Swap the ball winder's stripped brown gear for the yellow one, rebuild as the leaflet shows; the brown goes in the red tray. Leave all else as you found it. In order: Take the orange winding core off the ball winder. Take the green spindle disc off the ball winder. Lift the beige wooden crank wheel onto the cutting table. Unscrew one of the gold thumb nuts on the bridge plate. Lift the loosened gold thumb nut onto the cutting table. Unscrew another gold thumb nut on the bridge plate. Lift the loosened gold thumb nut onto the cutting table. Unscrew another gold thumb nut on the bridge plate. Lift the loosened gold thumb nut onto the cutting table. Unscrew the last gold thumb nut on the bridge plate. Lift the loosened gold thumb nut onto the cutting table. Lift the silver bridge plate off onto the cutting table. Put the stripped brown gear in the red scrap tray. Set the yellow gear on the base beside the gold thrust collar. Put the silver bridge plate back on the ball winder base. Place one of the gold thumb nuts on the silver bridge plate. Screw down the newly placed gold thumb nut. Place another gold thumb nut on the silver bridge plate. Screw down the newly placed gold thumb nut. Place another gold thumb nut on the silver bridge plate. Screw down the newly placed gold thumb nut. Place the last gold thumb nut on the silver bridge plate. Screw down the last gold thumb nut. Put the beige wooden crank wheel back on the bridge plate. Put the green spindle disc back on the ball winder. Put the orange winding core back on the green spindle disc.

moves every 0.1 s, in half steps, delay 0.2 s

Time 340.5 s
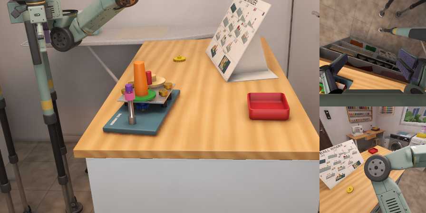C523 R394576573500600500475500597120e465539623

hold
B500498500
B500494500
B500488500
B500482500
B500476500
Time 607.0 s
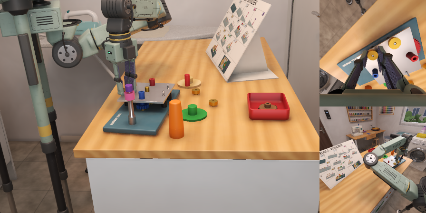C523 R469599519500600500580500561026e494558603

R500500500500546500507
R500500500500514500500
hold
R500500500500474500500
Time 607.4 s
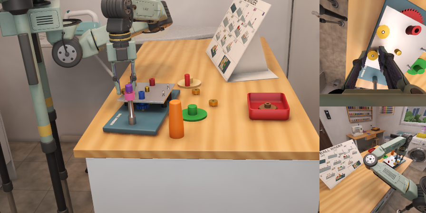C523 R469599519500600500599500511033e495561602

R500500500500428500500
R500500500500396500500
R500500500500384500500
R500500500500384500500e483460514
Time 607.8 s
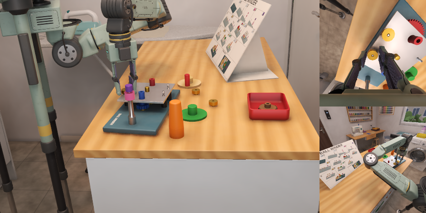C523 R469599519500600500590500543033e494558603

R500498500499386502500e488476511
R500500500499384502500e497496503
R500500500500386500500e497494503
R500500500500386500500e498498499
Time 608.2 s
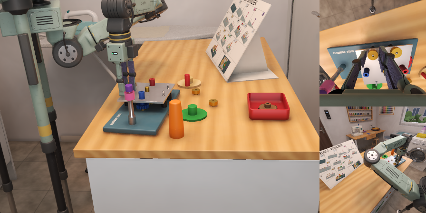C523 R469599519500600500526500597033e491550606

R500500500500384500500e504508498
R500500500500386500500e500500500
R500500500500384500500e500500500
R500500500500386500500e501506498
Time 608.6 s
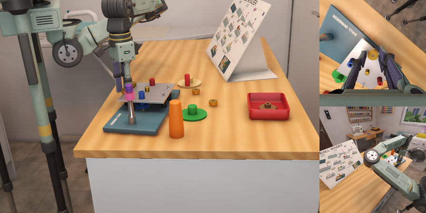C523 R469599519500600500444500583033e491550606

R500500500500384500500e500500500
R500500500500384500500e500500500
R500500500500384500500e501502498
R500500500500386500500e500500500
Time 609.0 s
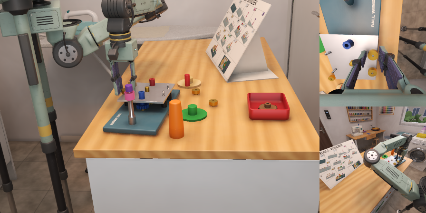C523 R469599519500600500401500513033e491550606

R500500500500386500500e500500500
R500500500500382500500e497494503
R500500500500386500500e500500500
R500500500500386500500e503504500
